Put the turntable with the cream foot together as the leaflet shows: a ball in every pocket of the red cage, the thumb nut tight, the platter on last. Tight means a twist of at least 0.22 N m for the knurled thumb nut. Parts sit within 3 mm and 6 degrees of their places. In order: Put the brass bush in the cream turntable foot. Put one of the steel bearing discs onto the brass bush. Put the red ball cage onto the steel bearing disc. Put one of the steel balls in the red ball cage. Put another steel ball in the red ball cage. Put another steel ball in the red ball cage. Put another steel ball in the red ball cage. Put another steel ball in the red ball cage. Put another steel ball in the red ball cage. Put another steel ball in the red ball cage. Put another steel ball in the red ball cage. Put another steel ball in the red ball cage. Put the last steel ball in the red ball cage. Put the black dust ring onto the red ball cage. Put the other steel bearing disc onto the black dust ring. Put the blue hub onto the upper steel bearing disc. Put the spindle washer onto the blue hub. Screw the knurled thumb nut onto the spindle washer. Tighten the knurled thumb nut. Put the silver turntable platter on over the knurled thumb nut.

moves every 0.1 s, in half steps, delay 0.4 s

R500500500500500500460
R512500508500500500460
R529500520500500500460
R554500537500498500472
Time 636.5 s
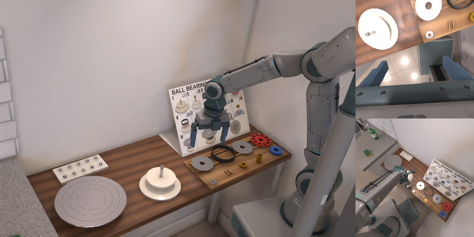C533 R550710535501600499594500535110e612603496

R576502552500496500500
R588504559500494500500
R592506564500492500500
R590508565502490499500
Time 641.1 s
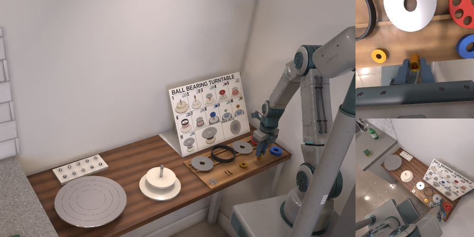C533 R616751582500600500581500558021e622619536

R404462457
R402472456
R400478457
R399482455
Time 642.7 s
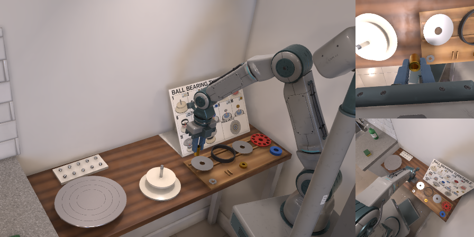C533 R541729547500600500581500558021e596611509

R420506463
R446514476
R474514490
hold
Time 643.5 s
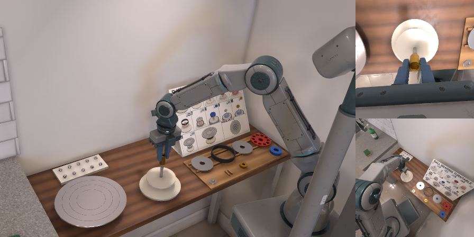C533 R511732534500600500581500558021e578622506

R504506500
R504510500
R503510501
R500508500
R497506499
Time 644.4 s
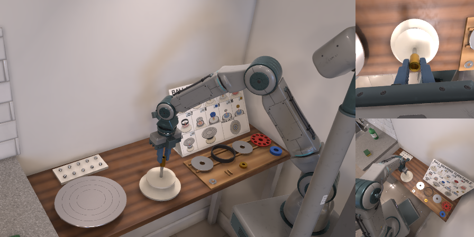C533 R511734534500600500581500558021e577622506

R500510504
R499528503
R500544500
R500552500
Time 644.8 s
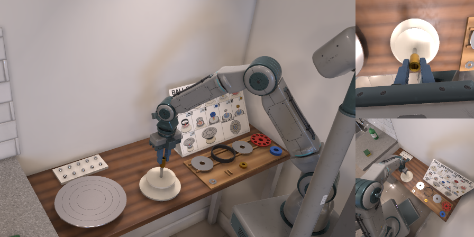C533 R512734533500600500581500558021e577622506

R502550499
R500540500
R500526500
hold
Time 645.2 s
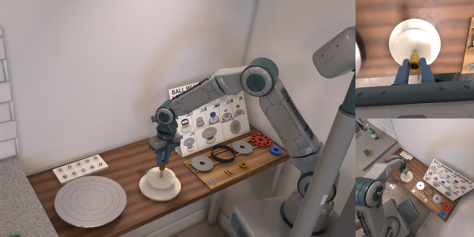C533 R511739534500600500581500558021e575625508

hold
hold
R500502500500500500540
R500502500500500500540
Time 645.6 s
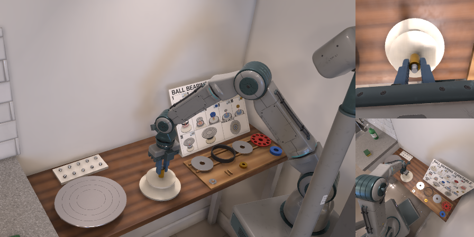C533 R511748534500600500581500558021e571628509

R500500500500500500540
R500498500500500500540
R500498500500500500540
R500500500500500500511
hold
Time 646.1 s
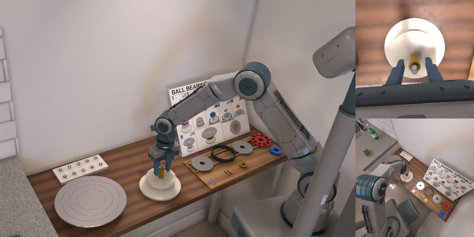C533 R511748534500600500581500558061e571629509

hold
R502488499
R502466499
R507448506
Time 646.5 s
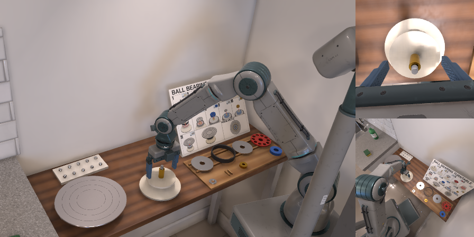C533 R511748534500600500581500558106e571629509

R515442513
R535452530500506500500
R561470549500512500500
R581488565500520500500
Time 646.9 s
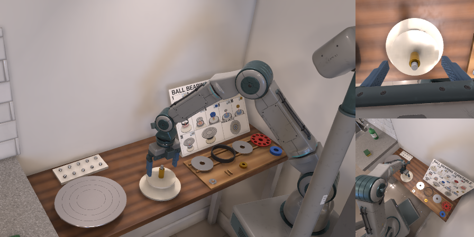C533 R512744533500600500581500558106e572627508

R585498569500524500500
R585506569500528500500
R585510569500528500500
R585518569500528500500
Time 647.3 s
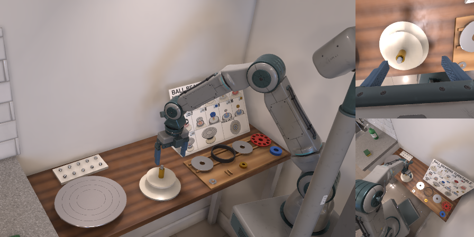C533 R521736541500600500584500554106e580621509

R583526568500528500500
R575542561500526500500
R565560552500520500500
R547568536499514498500
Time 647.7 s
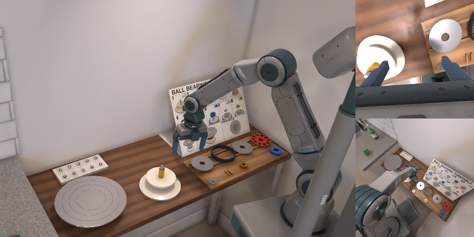C533 R538737555500600500593500537106e587618513

R524560520
R507540506
R500518500
hold
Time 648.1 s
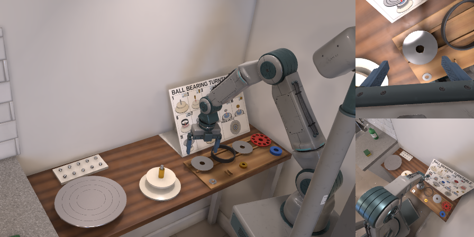C533 R553749568500600500598500520106e590622524

hold
R499518498
R499536498
R499540498
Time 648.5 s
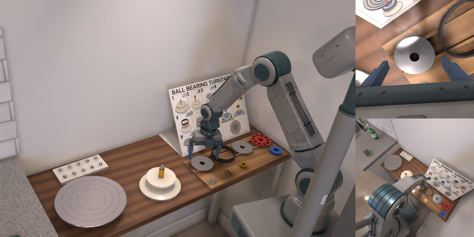C533 R554754568500600500598500519106e588625527

R500528500
R502514499
hold
hold
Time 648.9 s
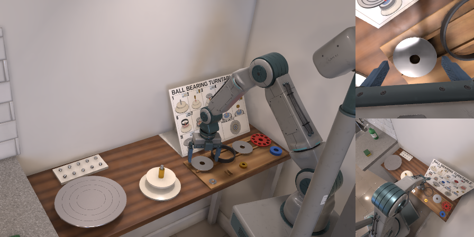C533 R554759568500600500598500519106e587627528

hold
R500500500500500500484
hold
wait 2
R500490500
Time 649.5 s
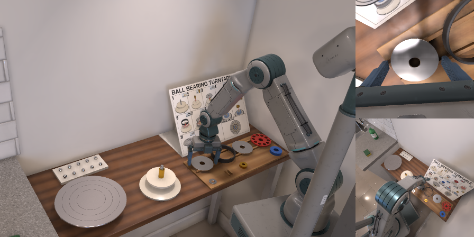C533 R554761568500600500598500519106e585629530

R500476500500500500494
R495452498
R486426489
R471416478
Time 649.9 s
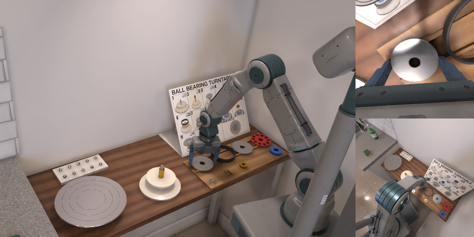C533 R554761568500600500598500519095e585629530

R454420461
R439436451500500500500
R428450442
R424464437
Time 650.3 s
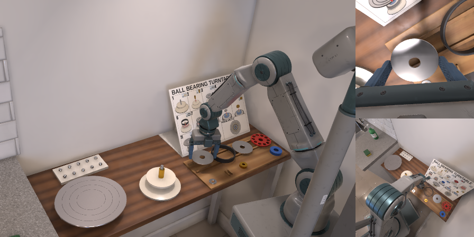C533 R552750567500600500598500519095e588624525

R421474435
R419482435
R419488435
R421492435
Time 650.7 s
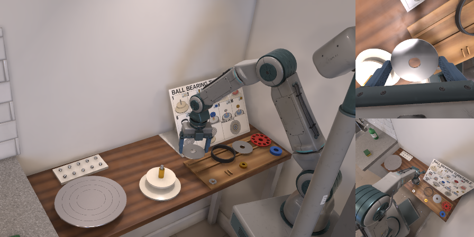C533 R540738556500600500598500519095e588618515

R421496436
R438502449
R459512468
R480514485
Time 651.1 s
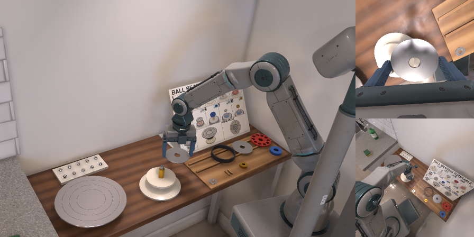C533 R521735541501600500598499519095e580620506

R493508494
hold
hold
hold
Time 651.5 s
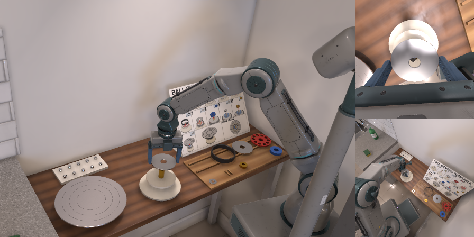C533 R512736534501600500598499519095e575623503

hold
R502512499
R502524499
R500532500
R501526502
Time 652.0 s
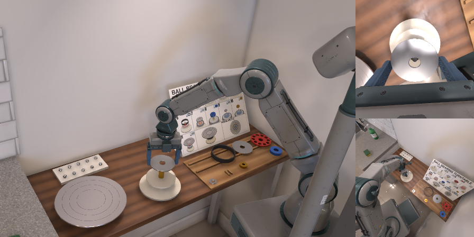C533 R511737534500600500598500519095e574624503

R499516503
R498508501
R499502498
R503500497
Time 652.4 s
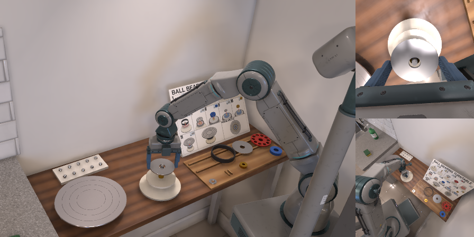C533 R511742533501600500598500519095e572625504

R504500500
R503500503
R501510502
R500524500
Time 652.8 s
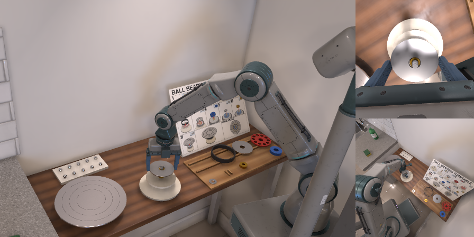C533 R511744533500600500598500519095e571627504

R500536500
R500538500
R500532500
R500520500
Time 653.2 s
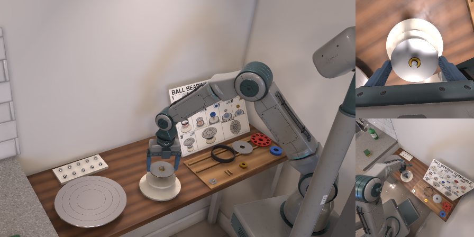C533 R512746534500600500598500519095e570628505

R500510500
hold
hold
R500500500501500502510
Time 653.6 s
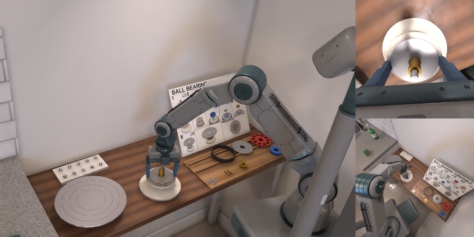C533 R511753534500600500598500519095e567631506

R500500500501500502509
R500502500500500500500
hold
R502486499
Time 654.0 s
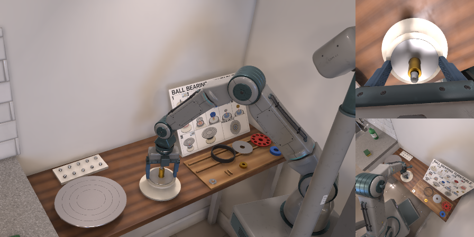C533 R511753534500600500598500519095e567631506

R502462499
R503438503
R510424509
R530430524
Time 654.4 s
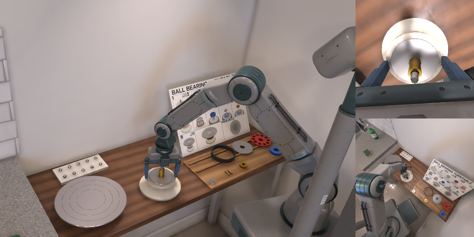C533 R511754534500600500598500519105e567631506

R562450545500498500500
R585472563500496500500
R594488570500494500500
R597496571499492498500
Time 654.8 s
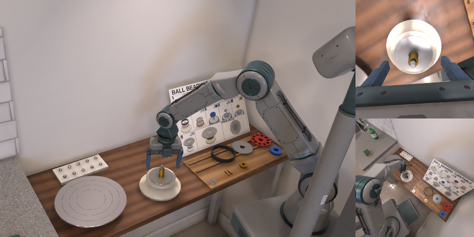C533 R513741535500600500598500519104e572626505

R595500571499490498500
R596500573499490498500
R595500571500488500500
R597500571500488500500
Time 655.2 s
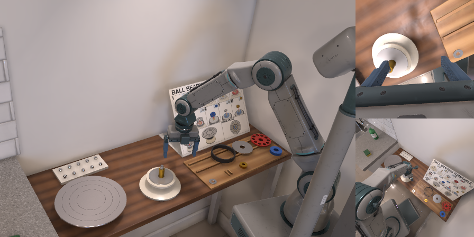C533 R530735547499600500597500522104e583619508

R597500571502488499500
R596498573502488499500
R595500571499486498500
R595500571499486498500
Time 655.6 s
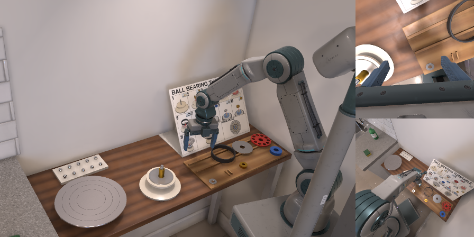C533 R549735562499600500595501530104e593616515

R595500571500488500500
R595498571502488499500
R598500572502488499500
R595502571501488497500e533514536
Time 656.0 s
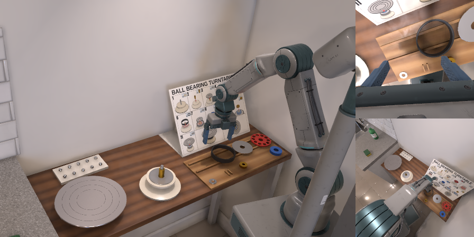C533 R569735577500600499592500539104e602615522

R595504571499488498500e535518539
R594506570500488500500e538522542
R597512571500488500500
R595518571502490499500
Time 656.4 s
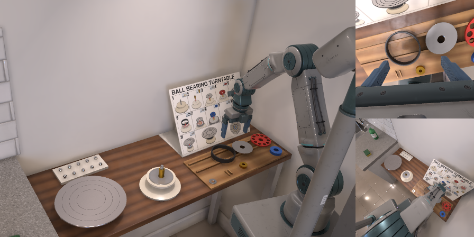C533 R588735592500600500588500547104e611617530

R593526570502490499500
R586542565
R575560556500496500500
R553570540
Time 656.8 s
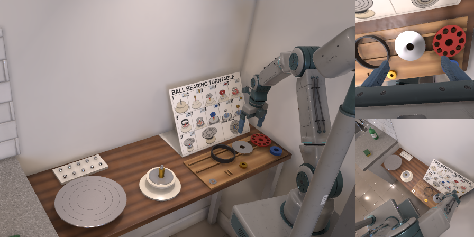C533 R608737606500600499584501555104e619621538

R529564520502498499500
R510546507
hold
hold
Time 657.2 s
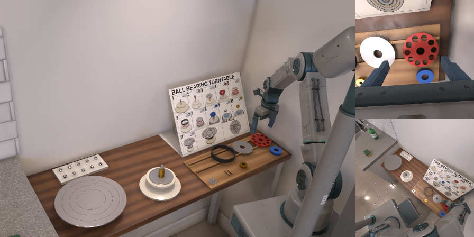C533 R624747619499600499581501558104e627631549

hold
hold
R497516499500500500503
R494530496
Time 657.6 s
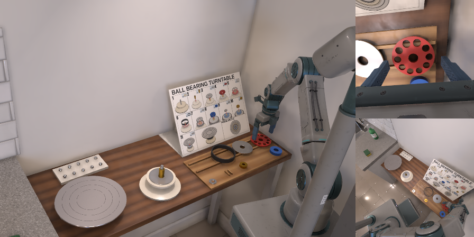C533 R627755621500600500581500558104e629637555

R496534495
R497524499
R500512500
hold
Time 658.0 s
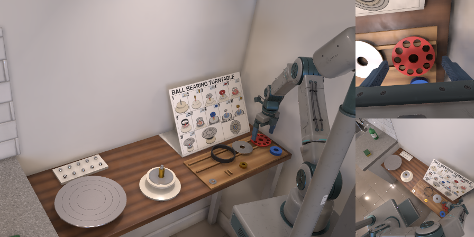C533 R626757620500600500581500558107e629637555

hold
hold
R500500500500500500483
hold
